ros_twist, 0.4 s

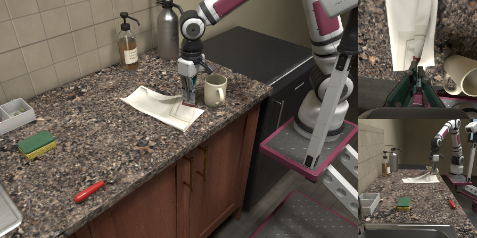R 627 329 86, 0 0 -100, 13 -99 0, 2. Camera 15 989 669, 57 -56 -60, -71 -71 -1

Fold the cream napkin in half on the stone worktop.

twist: {linear: {x: -0.001, y: -0.060, z: -0.099}, angular: {x: 0.00, y: 0.00, z: 0.00}}
gripper: {position: 0.000}
